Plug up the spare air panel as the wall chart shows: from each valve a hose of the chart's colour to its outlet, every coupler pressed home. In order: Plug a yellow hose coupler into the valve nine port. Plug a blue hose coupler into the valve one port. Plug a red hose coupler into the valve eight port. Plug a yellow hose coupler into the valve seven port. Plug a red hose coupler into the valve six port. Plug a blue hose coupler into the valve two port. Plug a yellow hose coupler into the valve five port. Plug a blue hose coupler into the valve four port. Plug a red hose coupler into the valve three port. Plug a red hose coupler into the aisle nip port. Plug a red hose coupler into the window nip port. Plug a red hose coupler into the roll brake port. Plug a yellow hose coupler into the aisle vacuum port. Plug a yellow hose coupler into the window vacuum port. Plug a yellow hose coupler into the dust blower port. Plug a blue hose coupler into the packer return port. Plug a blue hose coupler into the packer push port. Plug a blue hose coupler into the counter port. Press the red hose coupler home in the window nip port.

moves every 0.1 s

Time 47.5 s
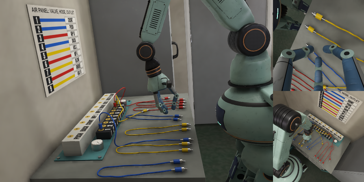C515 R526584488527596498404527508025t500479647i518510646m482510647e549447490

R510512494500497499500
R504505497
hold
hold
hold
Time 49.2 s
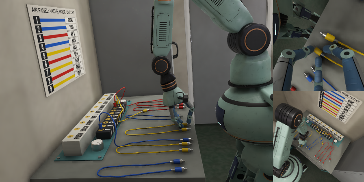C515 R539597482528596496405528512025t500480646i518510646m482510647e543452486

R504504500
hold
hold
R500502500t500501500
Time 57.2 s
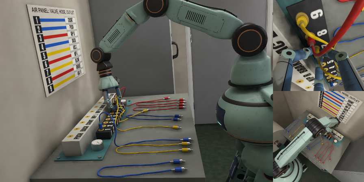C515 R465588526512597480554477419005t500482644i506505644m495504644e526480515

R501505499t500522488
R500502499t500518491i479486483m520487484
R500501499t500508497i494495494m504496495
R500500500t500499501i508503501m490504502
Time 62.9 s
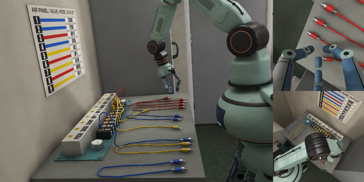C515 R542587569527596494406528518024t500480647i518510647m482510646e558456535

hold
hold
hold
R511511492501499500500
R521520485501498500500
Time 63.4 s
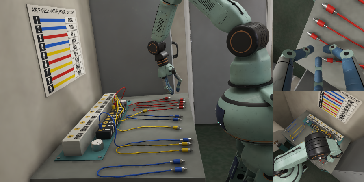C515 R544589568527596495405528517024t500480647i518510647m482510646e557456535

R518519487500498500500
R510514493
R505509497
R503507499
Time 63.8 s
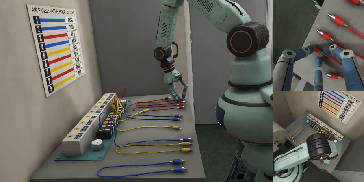C515 R549595564527596496405528516024t500480647i518510647m482510646e557458536

R503504499
R504502499
R504503500t500499500
R504504500
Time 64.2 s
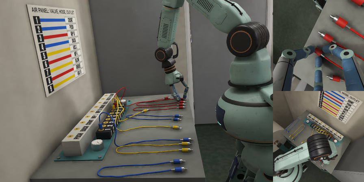C515 R551596564527596496405528516024t500481646i518510647m482510646e557458537

hold
R501503500t500498501
R500503500
hold
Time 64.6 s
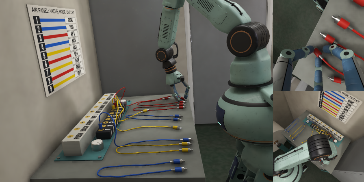C515 R551597564528596496405528516025t500479646i518510647m482510646e557458537

hold
Rt500500501i500501500
Rt500499500i495498500m504498500
hold
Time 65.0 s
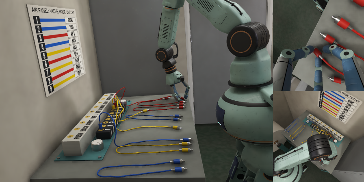C515 R551597564528596496405528516024t500479646i517510647m483510646e557458537

Rm504498500
Ri495497500m504498500
Rt500499501i496497500m504498500
Ri496497500m504498500
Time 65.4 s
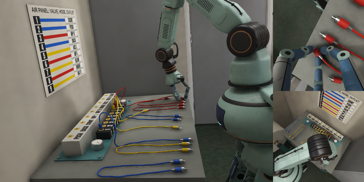C515 R551597564528596496405528516017t500478646i512507647m488507647e557458537

Ri499500500m504497500
Rm505497500
R500501500t500505498i491496495m507496496
R500498500i491495495
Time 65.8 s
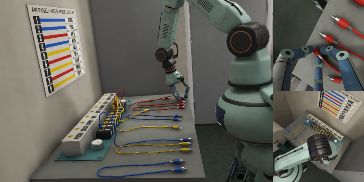C515 R551597564528596496405528516014t500478646i511506647m490505647e557458537

R500493500t500506498i490495495
R500487500t500506498i491495495m507496495
R500482500t500507498m507496496
R500478500t500508497i493495496m508495495
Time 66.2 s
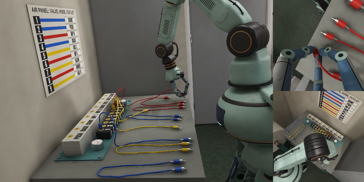C515 R551590564527596496405527516009t500480646i507504645m492505645e559455535

R500479500i492494496m509495495
R500489500t500509496i491493495m510494494
Rt500510496i491493494
Rt500511495i490492493m511493493
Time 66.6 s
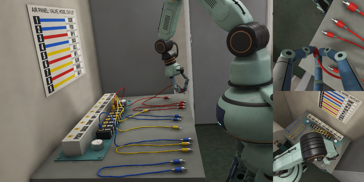C515 R551586564527596496405527516008t500480646i507504645m492504645e562451532

Ri489492492m512493492
R500499500t500512494i488491492m513492492
R496491498500501500500t500513493i488490491m513492491
R491481495500502500500t500514493i487490491m514491491
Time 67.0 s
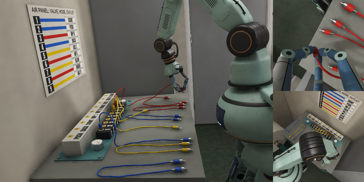C515 R550583563527596495405527517007t500481645i506504645m493504645e562451531

R485470492500505501500t500515493i486489490m515490490
R479463490501510502500
R472459486501518504500t500514493i487490491m513491491
R467458482501525506500i488490491
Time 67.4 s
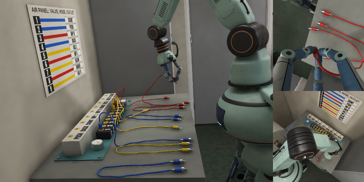C515 R539567558521597492410523536007t500480646i506503645m493504645e566443522

R461460480503530507500m512492491
R457466478504533507500i489490492m511492492
R454474476504533507500
R450480474505533507500
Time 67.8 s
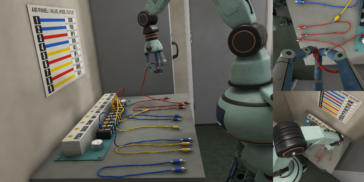C515 R519553548507599492436511576007t500480646i507503645m493504644e570438512

R450487473505532506500
R451491473506531505500
R453494475506529504500
R454495476506528504500i490491493m510491493
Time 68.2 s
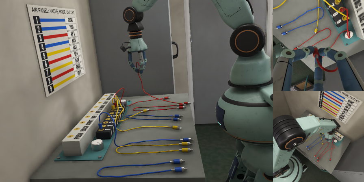C515 R498549538500600500476500597007t500480646i507503645m493504644e565439506

R454496476506528503500
R455497476507527502500
R454498475507528501500
R452500475507529501500
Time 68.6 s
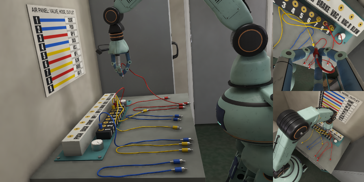C515 R477547528501599511519489598007t500480646i507503645m493504645e553445502

R451509475507527500500
R454520476506524499500
R469537483504518500500
R489551492503510500500
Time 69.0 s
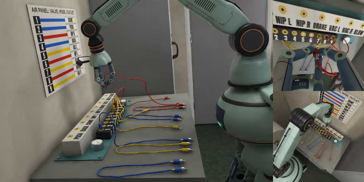C515 R461559520508598517548481586007t500480646i507503645m493504645e536460498

R503553498501505501500i491490493m509491493
R508547499500501501500
R507537500
R505530500
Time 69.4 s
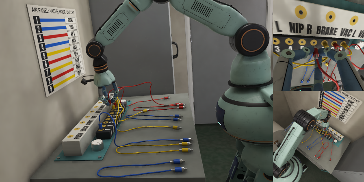C515 R463578519508598518550481585007t500480646i507503645m493503645e529468498

R502516500t500512495i485492490m514493491
hold
hold
hold
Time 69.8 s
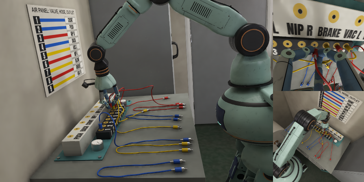C515 R464581519508598518550481585006t500480646i505503644m494504644e528469499

hold
hold
R500503501497500500500
R501505502494500500500
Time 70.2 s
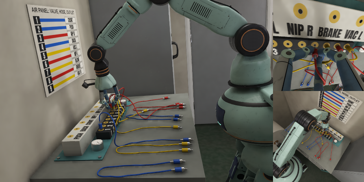C515 R464582519508599515550483585006t500480646i505502644m494504644e528470499

R501506504492500501500t500511495i489494493m511493493
R500505503493500501500t500509496i491495495m509495495
R500505502496500500500
R500504500498500500500
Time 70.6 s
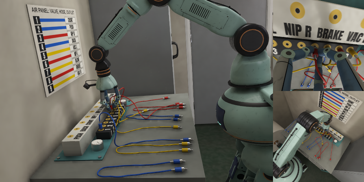C515 R464584520507600507550491586007t500480646i505503645m493504645e528471503

R500505500
R500505500
hold
Rt500511496i489494493m511493493
